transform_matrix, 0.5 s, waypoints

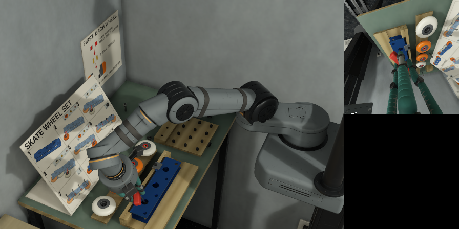R 479 323 149, -4 -41 -91, 87 43 -23, 30. Base. Camera -27 1135 1304, 32 -68 -66, -90 -43 1
matrix: -0.485 0.873 -0.044 0.479 0.807 0.428 -0.406 0.323 -0.336 -0.233 -0.913 0.149; gripper: 0.030
base: 0.000 0.000 0.000

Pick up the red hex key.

matrix: -0.505 0.863 -0.002 0.478 0.783 0.457 -0.423 0.321 -0.364 -0.215 -0.906 0.139; gripper: 0.000
